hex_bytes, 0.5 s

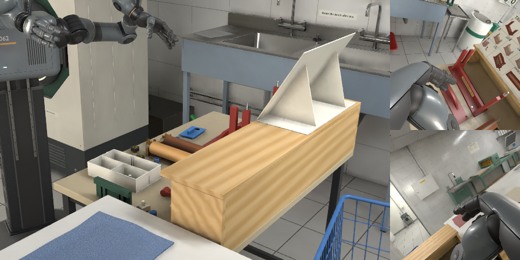R -421 348 1650, 94 33 -4, 0 -14 -99, 96, tips 17 -13 122, 29 106 124, 6 107 125, -18 107 121. L -118 429 1991, 35 56 -75, -77 -29 -57, 96, tips 17 13 122, 29 -106 124, 6 -107 125, -18 -107 121. Base. Camera 837, 1 38 93, 100 -2 0

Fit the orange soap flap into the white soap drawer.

800800800800800800000800800800800800800800800800800800800800800800800800800000800800800800800800800800800800800800EFB81A862
